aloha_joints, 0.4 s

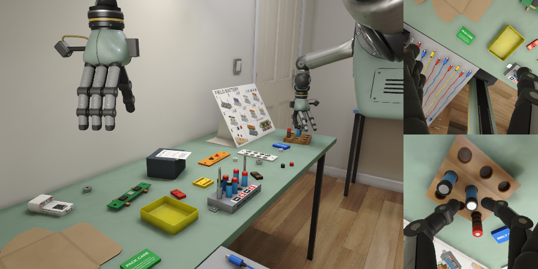R joints 108 91 -126 79 -72 2 -52, 350 -676 74, -1 -1 -100, -65 76 0, 29, tips 0 -24 145, 23 102 130, 0 22 147, -23 102 130. L joints 142 48 -142 96 -78 31 -123, 521 398 325, 0 0 -100, 35 -94 0, 126, tips 0 76 145, 23 -74 147, 0 -74 147, -23 -74 147. Torso joints 748. Base. Camera 129 783 428, 46 -85 -27, -88 -47 -1
[2.480, 0.844, -2.481, 1.682, -1.360, 0.536, -2.155, 1.00, 0.000, 0.076, 0.145, 0.023, -0.074, 0.147, 0.000, -0.074, 0.147, -0.023, -0.074, 0.147, 1.886, 1.588, -2.202, 1.387, -1.261, 0.042, -0.902, 0.23, 0.000, -0.024, 0.145, 0.023, 0.102, 0.130, 0.000, 0.022, 0.147, -0.023, 0.102, 0.130, 0.748, 0.000, 0.000, 0.000]

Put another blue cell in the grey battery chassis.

[2.480, 0.844, -2.481, 1.682, -1.360, 0.536, -2.155, 1.00, 0.000, 0.076, 0.145, 0.023, -0.074, 0.147, 0.000, -0.074, 0.147, -0.023, -0.074, 0.147, 1.886, 1.589, -2.201, 1.388, -1.261, 0.041, -0.902, 0.11, 0.000, -0.016, 0.145, 0.023, 0.102, 0.130, 0.000, 0.014, 0.147, -0.023, 0.102, 0.130, 0.748, 0.000, 0.000, 0.000]
